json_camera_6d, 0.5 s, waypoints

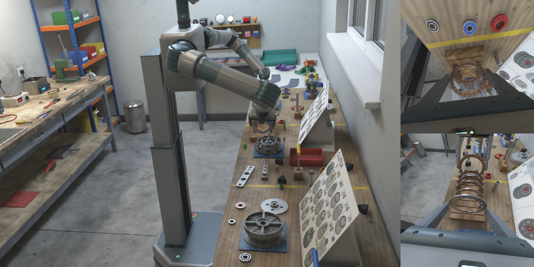R 346 -47 2157, 13 35 93, 98 9 -18, 111. L 385 -136 2338, -7 93 -35, 98 -1 -22, 110. Base. Camera 953, -10 -91 -40
{"right": {"position": [0.346, -0.047, 2.157], "rotation": [0.141, -0.932, 0.334, 0.981, 0.086, -0.175], "gripper": 0.111}, "left": {"position": [0.385, -0.136, 2.338], "rotation": [0.205, 0.359, 0.911, 0.976, -0.009, -0.216], "gripper": 0.110}, "base": [0.000, 0.000, 0.000]}

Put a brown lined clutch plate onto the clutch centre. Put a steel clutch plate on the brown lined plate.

{"right": {"position": [0.340, -0.105, 2.110], "rotation": [0.649, -0.704, 0.287, 0.760, 0.588, -0.276], "gripper": 0.099}, "left": {"position": [0.368, -0.211, 2.297], "rotation": [0.680, 0.102, 0.726, 0.724, -0.254, -0.642], "gripper": 0.099}, "base": [0.000, 0.000, 0.000]}
